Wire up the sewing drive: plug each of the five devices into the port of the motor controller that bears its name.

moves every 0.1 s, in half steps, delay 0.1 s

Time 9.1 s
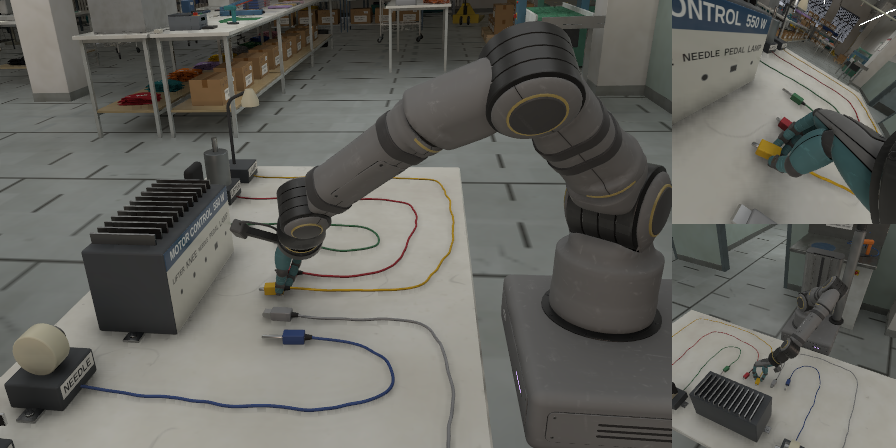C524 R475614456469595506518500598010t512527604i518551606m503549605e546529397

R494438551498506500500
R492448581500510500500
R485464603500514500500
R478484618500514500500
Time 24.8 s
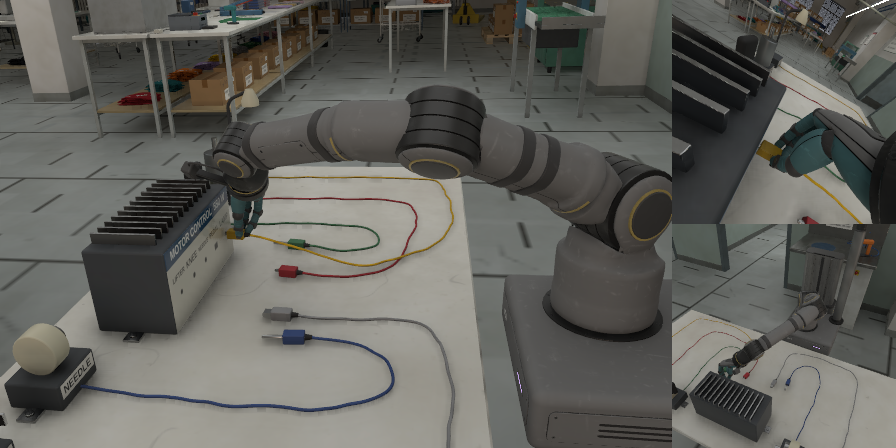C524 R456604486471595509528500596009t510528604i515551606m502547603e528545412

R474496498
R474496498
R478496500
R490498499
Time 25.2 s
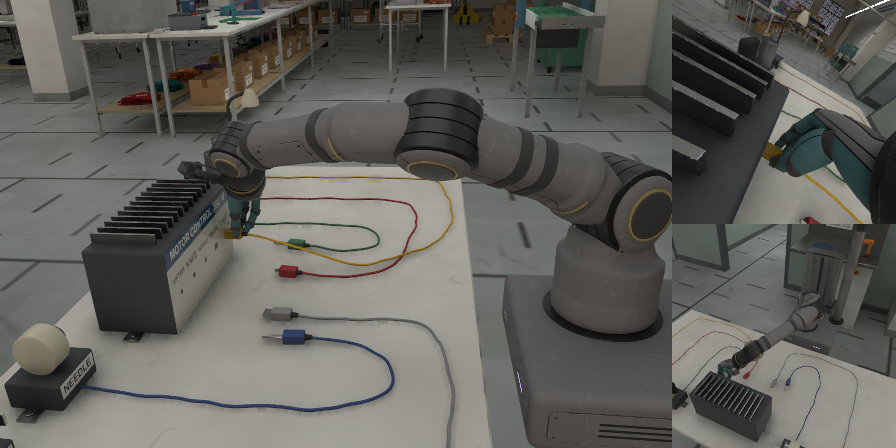C524 R455604487472595509529500596009t510528604i515552606m502547603e527546413

R496500500
R502500500
R504500502500498504500
hold
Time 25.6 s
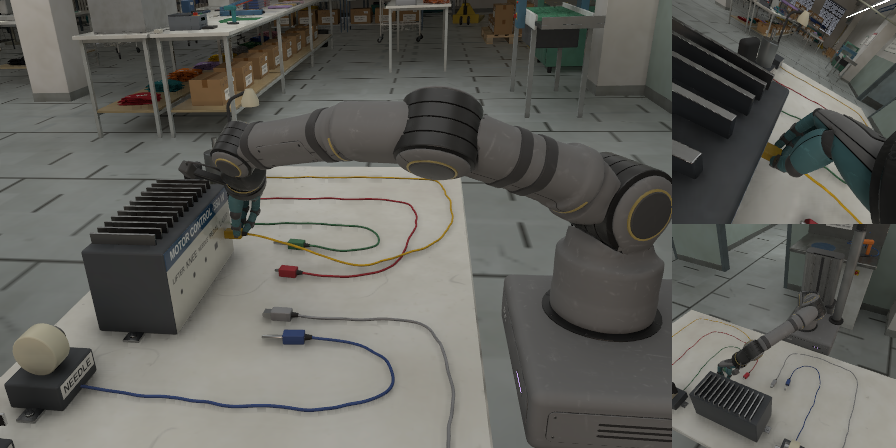C524 R455604487470595509528500596009t511528604i516551606m502547603e527545412

hold
R502498500
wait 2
Rt503518494i501486495m501496499
Rt501506499i501495499m500499500
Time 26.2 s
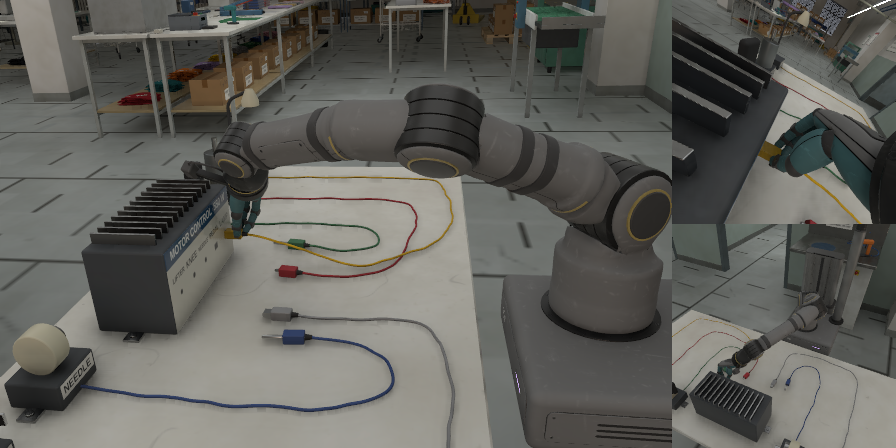C524 R455604487470595509527500596009t511528604i516552606m503547604e528545412

Rt500499500i499500500m500501500
Rt500499500i499501500
Rt500499500i499502500m500502500
Rt500498499i500502499m500503500
Rt500495499i500506499m500507500
Rt501492500i501507499m500510501
Rt501494500
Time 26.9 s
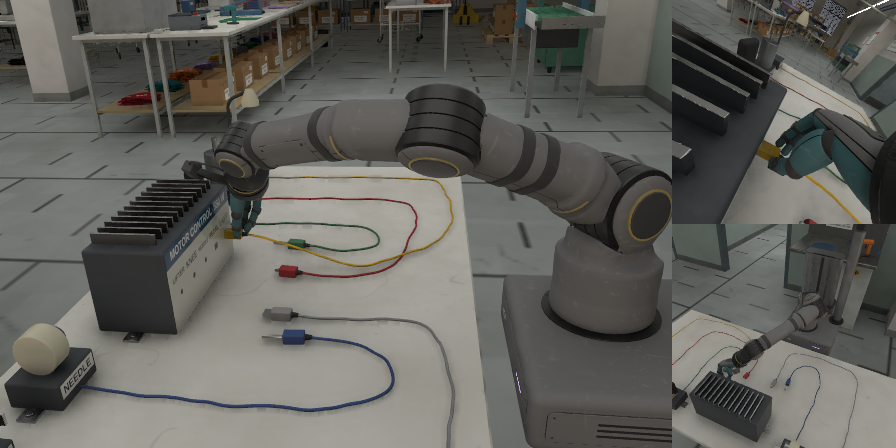C524 R456604487469595509527500596019t511523604i516557606m503553604e528545412

Rt501497500i501502500
Rt501499500i501500500m500502501
hold
R500498500
R504490500
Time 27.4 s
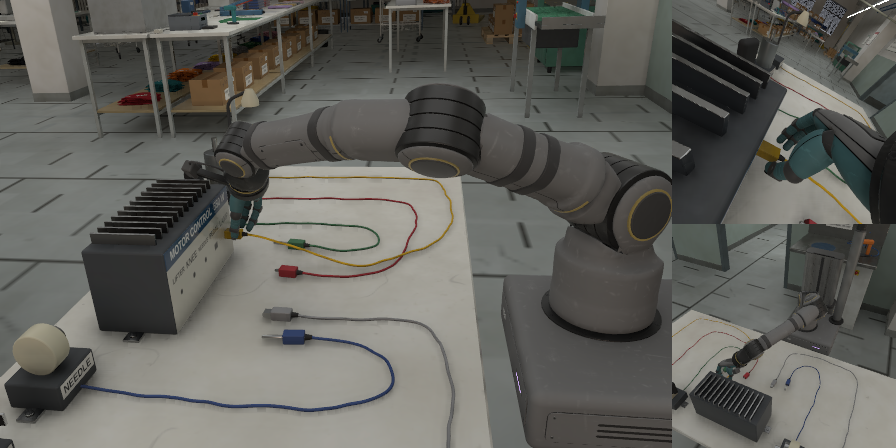C524 R456604487469595509527500596029t512518604i517560606m503560605e528545412

R512480497
R529470490500502500500
R547466479500504500500
R569482461500508500500
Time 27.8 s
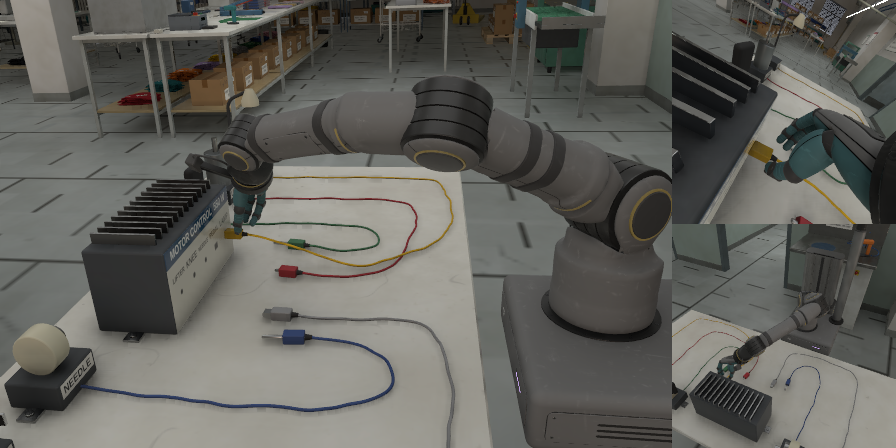C524 R460600485469595509528500596029t512518604i517560606m503560605e531541409

R586502446500510500500e553460434
R596522437500514498500e557468428
R596530435500514498500
R582532444500512498500
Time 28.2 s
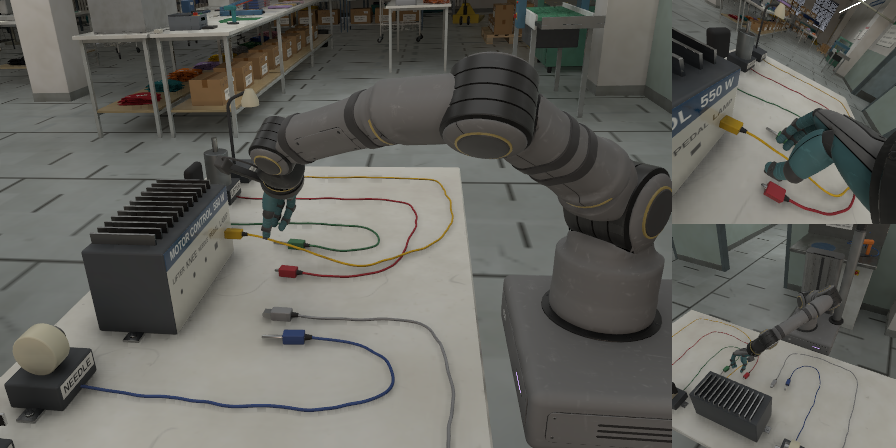C524 R473601477470595511534500594029t512518604i517560606m503560605e538536400

R561530457500510500500
R536522477
hold
hold
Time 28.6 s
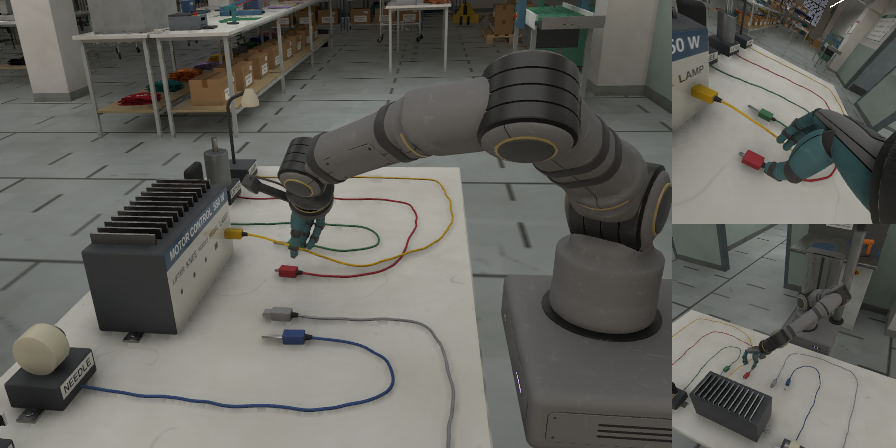C524 R483606470470595513538500592029t512518604i517560606m503560605e545534391

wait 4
R498500500
hold
hold
R500502502
hold
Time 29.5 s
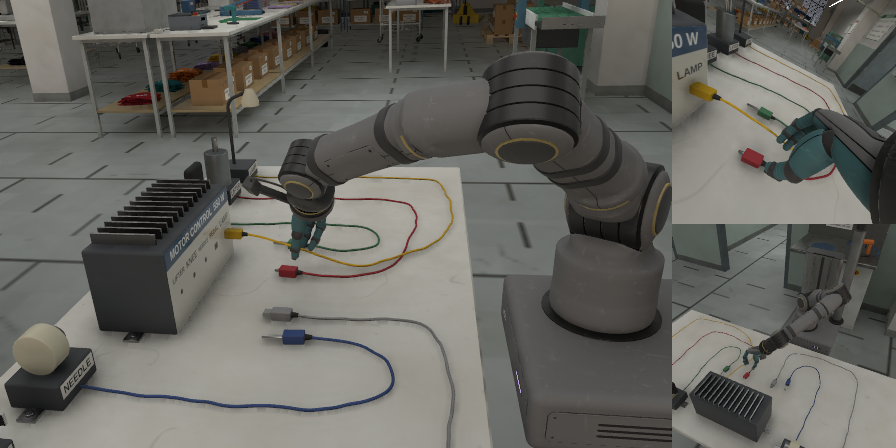C524 R483606470470595512539500592029t512518604i517560606m503560605e545535391

hold
hold
R492520505
R484540507
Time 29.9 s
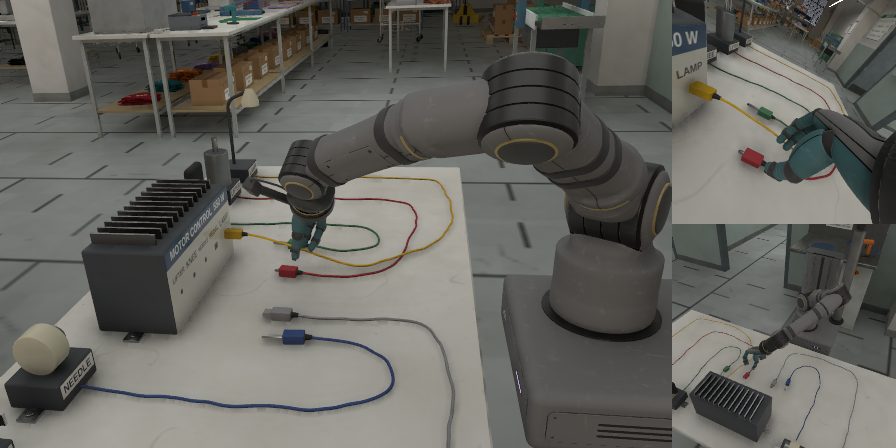C524 R483607470470595512539500592029t512518604i517560606m503560605e544535391

R482550507500500498500
R484544505
R490532503
R494520502
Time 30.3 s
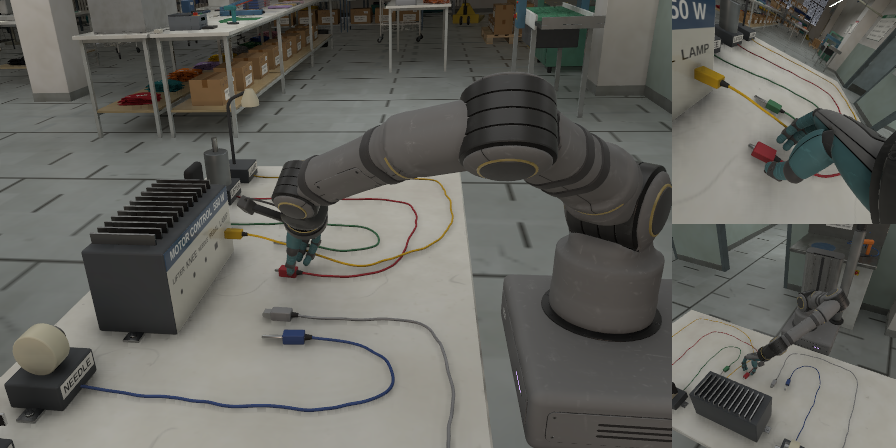C524 R480615471471595513539499592029t512518604i517560606m503560605e540540392

R498510502
hold
hold
R500500502m501501500
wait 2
Rt500505500i500494500m500495500
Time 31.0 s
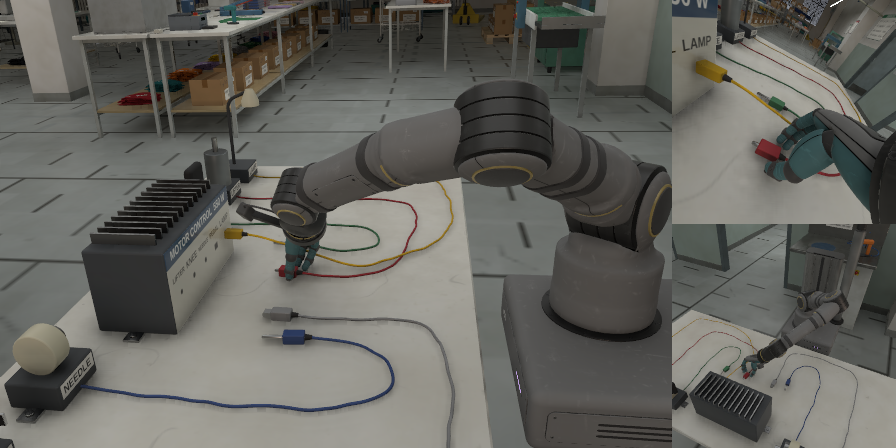C524 R480616471471595512539500592029t512518604i517560606m504560605e539541392

hold
Rt500505500i500494500m500495500
Rt500504500i500494500m500495500
Rt500504500i500494500m500495500
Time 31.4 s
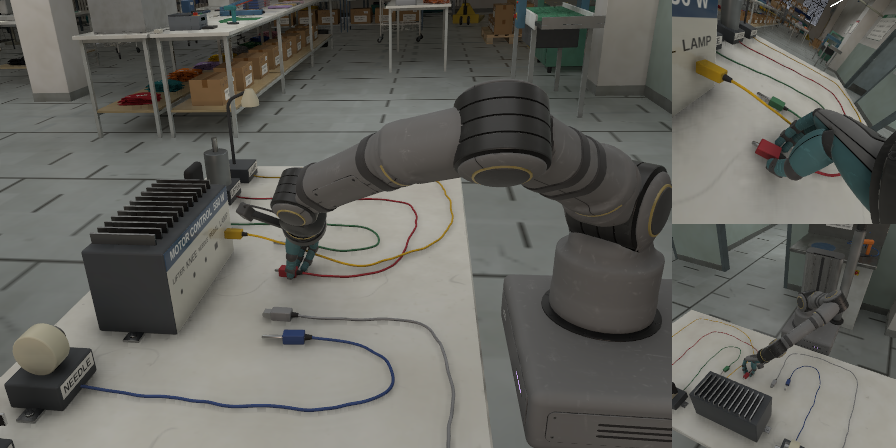C524 R480616471471595512539500592019t513523604i517554606m504555605e539541392

Rt500504500i500494500m500495500
Rt500499500i500499499m500495500
Rm500495500
Rm500495500
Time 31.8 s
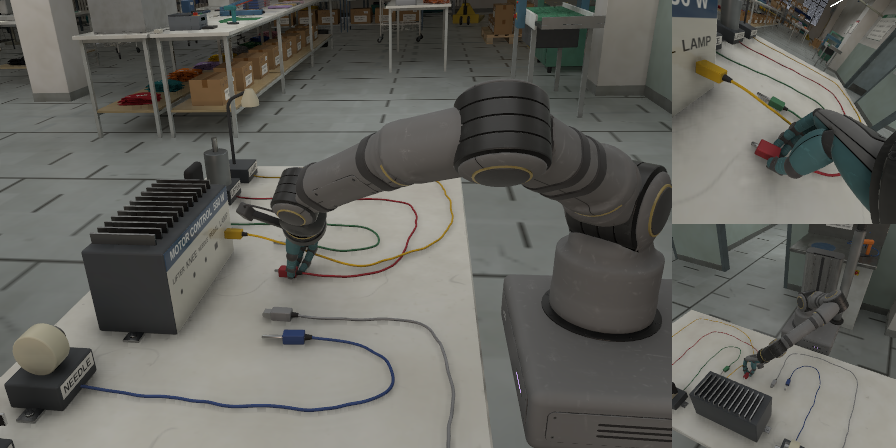C524 R480616471471595512539500592013t512524605i517551606m504549606e539541392

Rm500494500
Rt501506499i500498500m500499499
Rt501512497i500494498m500499498
Rt501517495i500491497m500497497
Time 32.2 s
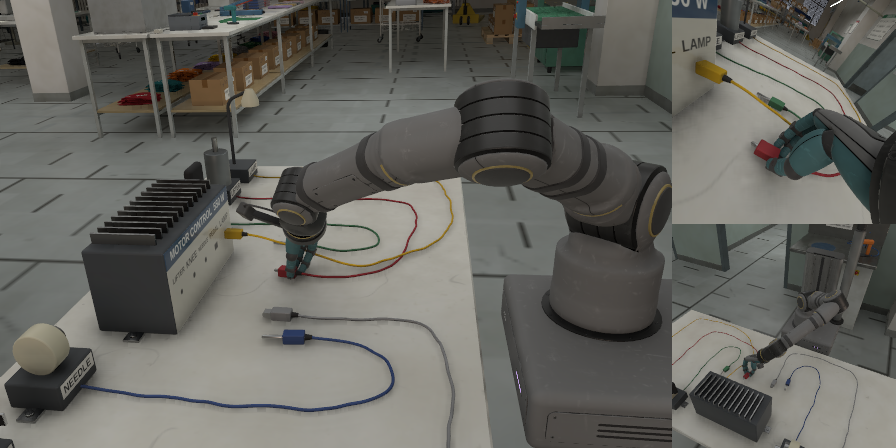C524 R480616471471595512539500592012t513524605i517550605m504546606e539541392

hold
R500494500i500491497m500495498
R498482496
R493464488i499491497
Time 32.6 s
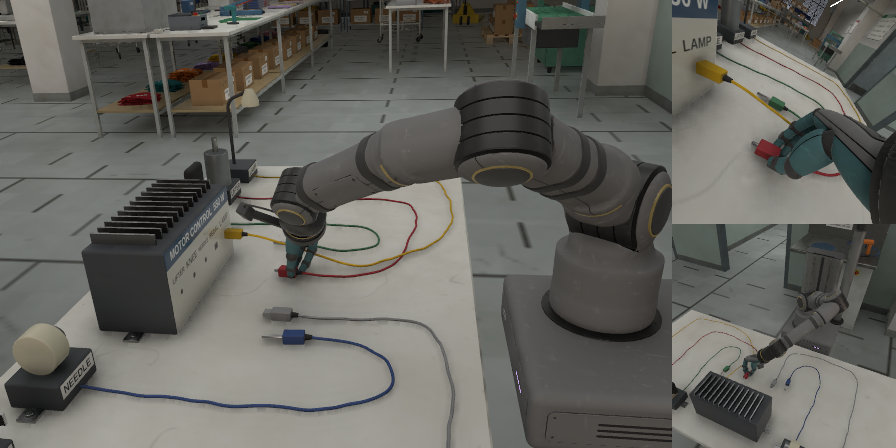C524 R480615470471595512539500592010t513526604i518550605m503547605e540540392

R488444477500498500500t502515496
R481438455500496500500
R473446428500494500500e533480480
R465462404500492500500
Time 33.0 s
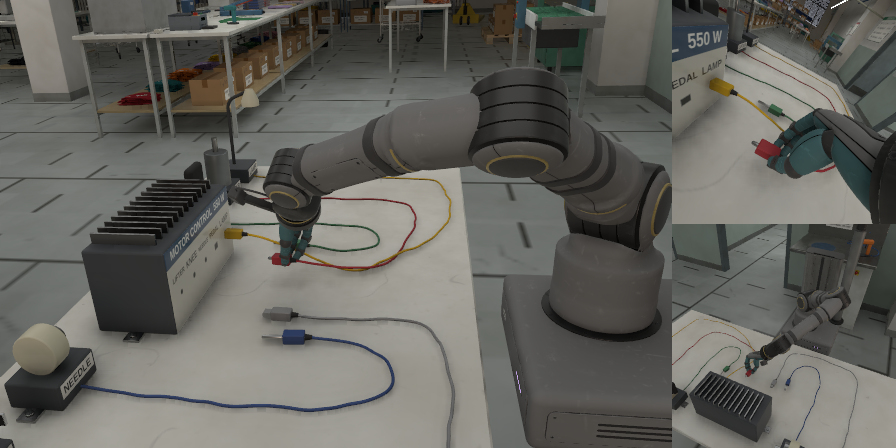C524 R477607465471595512537500593010t513526604i518550605m503547605e542538391

R460480391500490500500
R454494389498490500500
R444500392498490500500
R437504410498492500500
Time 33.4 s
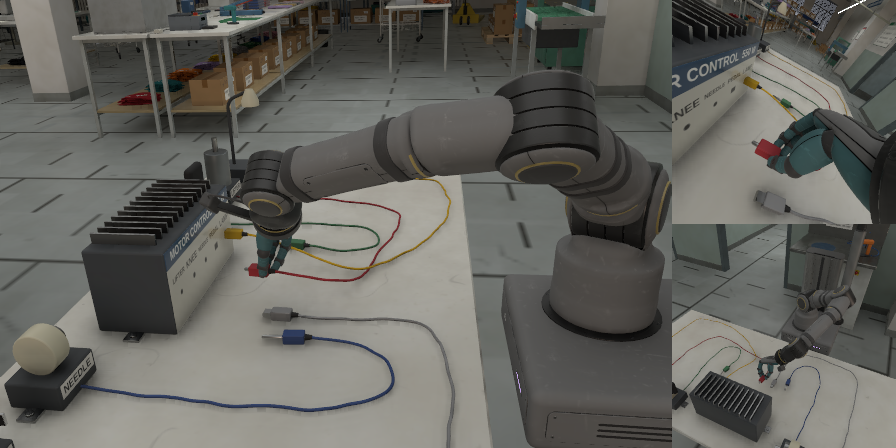C524 R470603447470595510532500595010t513526604i517550605m503547605e547538386

R432506441500494500500
R436508471500496500500
R445508492
R464506501
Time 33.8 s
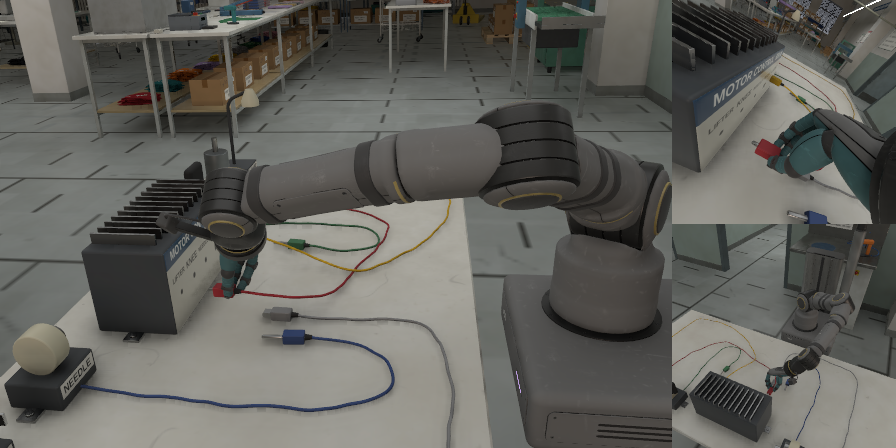C524 R458605436470595510529499596010t513526604i517550605m503547605e541545386

hold
hold
R498498502
hold
hold
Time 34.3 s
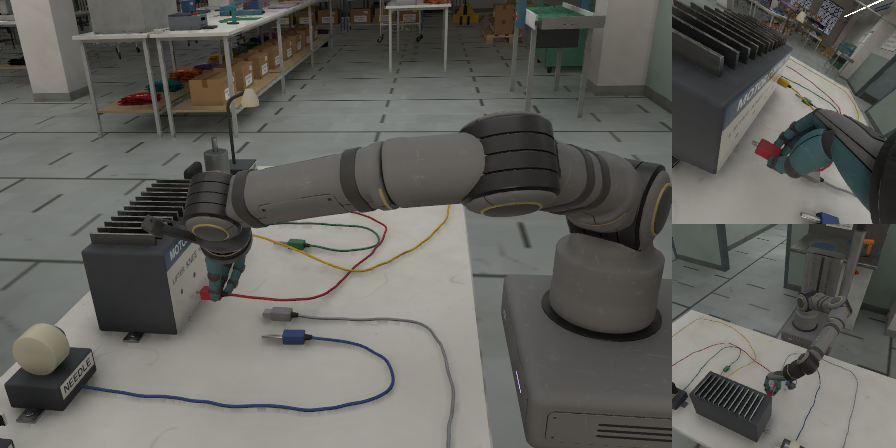C524 R456605436470595509529500596010t513526604i517550605m503547605e539547387

R492498505498492500500
R482498505498486502500
R478498508
R478500506500494500500
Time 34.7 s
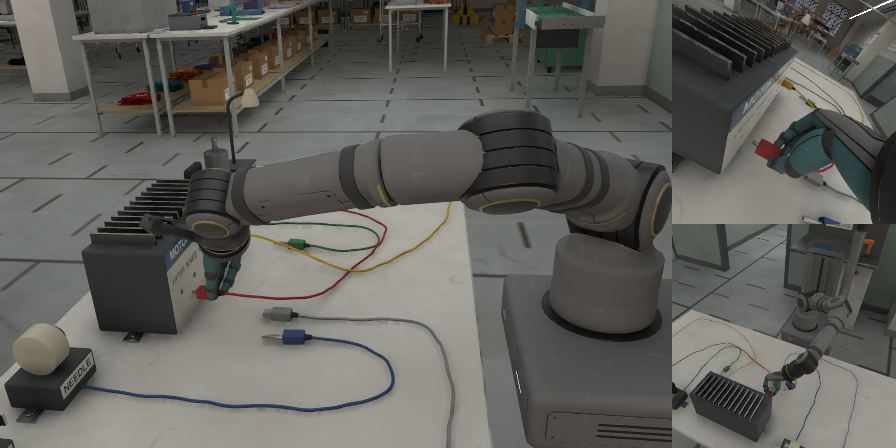C524 R453605437469595507523501597010t513526604i517550605m503547605e539546388

R482500505
R484500505
R488498505
R490498505
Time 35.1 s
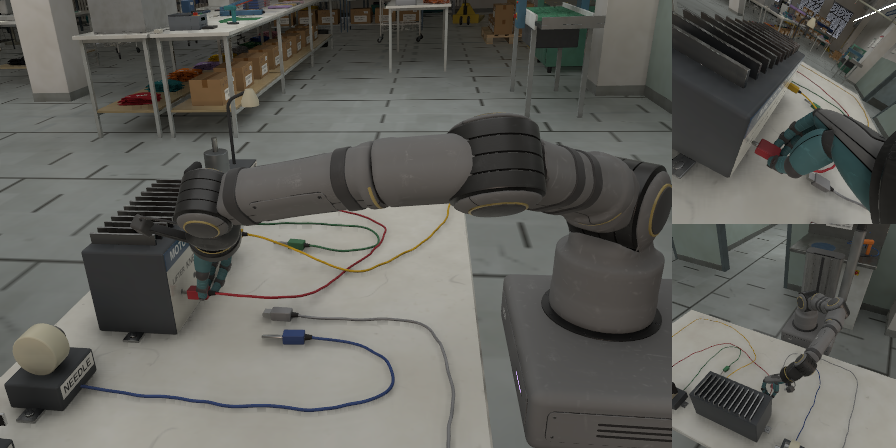C524 R451605437469595507523500597010t513526604i517550605m503547605e537547389

R490498503
R488500503
hold
hold
